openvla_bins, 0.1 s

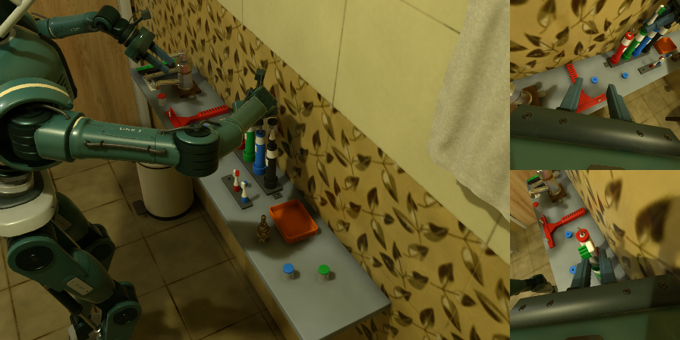R -14 -157 1405, -14 2 99, 98 -12 14, 15. L -264 -316 1505, 76 54 36, -13 67 -73, 40. Camera 1003, 0 -74 -67

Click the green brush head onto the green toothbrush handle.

128 126 126 128 128 128 0 128 128 128 128 128 128 94
